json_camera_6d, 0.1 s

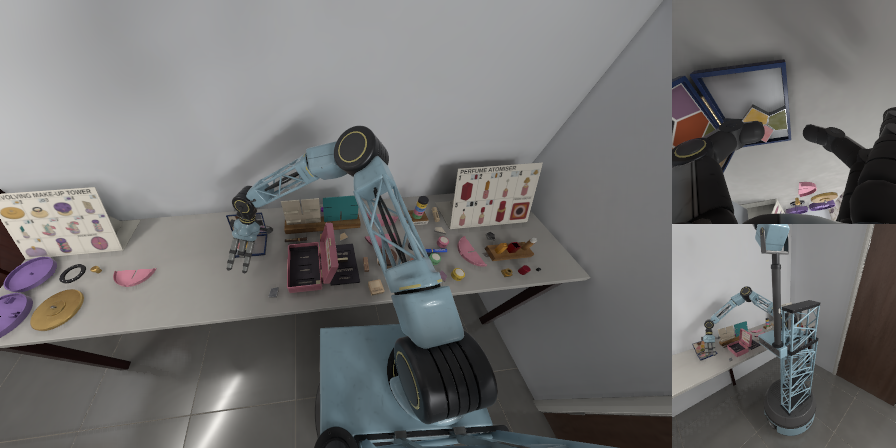R -399 104 1004, -28 69 67, -3 69 -72, 47, tips 0 -36 158, 30 125 157, 0 34 161, -30 124 157. Base. Camera 1704, 0 -63 -78
{"arm": {"position": [-0.399, 0.104, 1.004], "rotation": [0.961, 0.221, 0.167, -0.033, 0.690, -0.723], "gripper": 0.047, "thumb": [0.000, -0.036, 0.158], "index": [0.030, 0.125, 0.157], "middle": [0.000, 0.034, 0.161], "ring": [-0.030, 0.124, 0.157]}, "base": [0.000, 0.000, 0.000]}

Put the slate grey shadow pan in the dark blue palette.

{"arm": {"position": [-0.386, 0.115, 0.986], "rotation": [0.928, -0.052, 0.369, 0.314, 0.643, -0.699], "gripper": 0.047, "thumb": [0.000, -0.036, 0.158], "index": [0.030, 0.125, 0.157], "middle": [0.000, 0.034, 0.161], "ring": [-0.030, 0.124, 0.157]}, "base": [0.000, 0.000, 0.000]}
